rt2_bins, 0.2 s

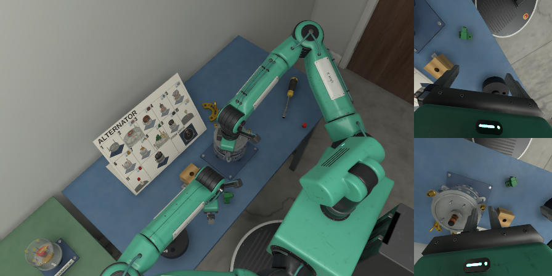R 445 -98 176, 0 0 -100, -36 93 0, 26. L 385 109 152, 0 0 -100, -61 79 0, 110. Camera 146 428 1306, 30 -40 -87, -82 -58 -2

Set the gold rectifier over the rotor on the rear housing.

0 133 123 146 128 128 128 195 128 128 128 128 128 128 0
